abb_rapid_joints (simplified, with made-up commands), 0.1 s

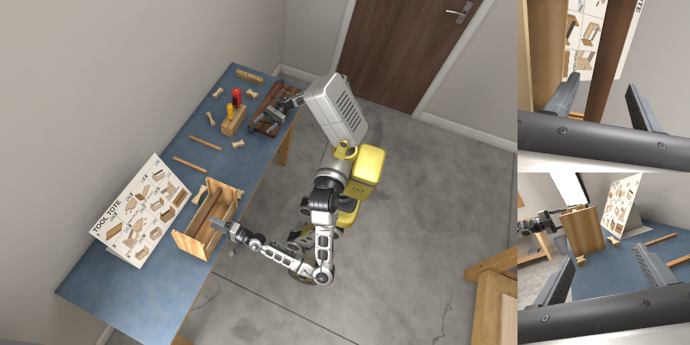R joints 48 68 -78 95 8 47 -126, 453 -188 168, 34 94 0, 94 -34 0, 78. L joints -28 36 16 118 3 -4 -54, 450 381 161, 100 -4 0, 0 0 100, 60. Torso joints 447. Base. Camera 94 834 1473, 18 -49 -85, -93 -38 3
T_ROB_R: MoveAbsJ [47.7,68.4,-77.7,95.0,8.1,46.9,-126.4], v10, fine, tool0;
T_ROB_R: g_MoveTo 78.4;
T_ROB_L: MoveAbsJ [-28.4,36.1,15.6,118.1,2.6,-4.0,-53.5], v10, fine, tool0;
T_ROB_L: g_MoveTo 59.6;
Set_torso [446.9];
Set_base [0.0,0.0,0.0];

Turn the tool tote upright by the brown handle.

T_ROB_L: MoveAbsJ [-38.8,33.8,21.8,123.6,2.4,-0.7,-53.0], v500, fine, tool0;
T_ROB_L: g_MoveTo 66.2;
Set_base [0.1,0.0,0.0];
